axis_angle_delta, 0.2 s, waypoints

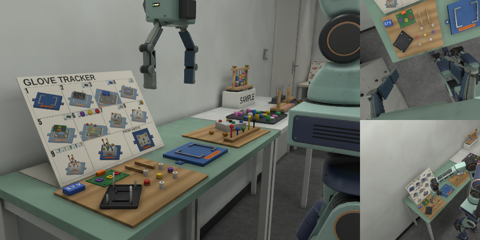R 319 282 1085, 0 0 -100, -5 -100 0, 124. Base. Camera -53 812 1147, 54 -82 -22, -83 -55 1

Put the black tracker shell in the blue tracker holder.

position: 1.6 1.3 -4.0; rotation: 0.00 0.00 -1.00 9.5; gripper: 9.8
